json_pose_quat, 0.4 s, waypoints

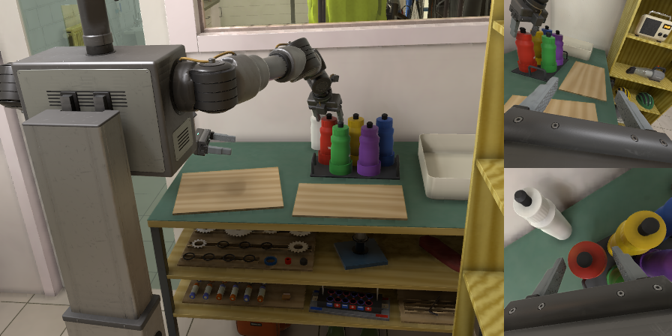R 798 -440 177, 51 -12 -85, -24 -97 0, 78. L 469 -154 199, 14 -98 -17, -99 -14 0, 95. Base. Camera -1033 -645 830, 88 25 -41, 24 -97 -7
{"right": {"position": [0.798, -0.440, 0.177], "rotation": [0.032, 0.955, -0.115, 0.271], "gripper": 0.078}, "left": {"position": [0.469, -0.154, 0.199], "rotation": [0.421, 0.577, -0.500, 0.490], "gripper": 0.095}, "base": [0.000, 0.000, 0.000]}

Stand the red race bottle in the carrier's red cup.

{"right": {"position": [0.779, -0.436, 0.246], "rotation": [0.033, 0.955, -0.116, 0.271]}}
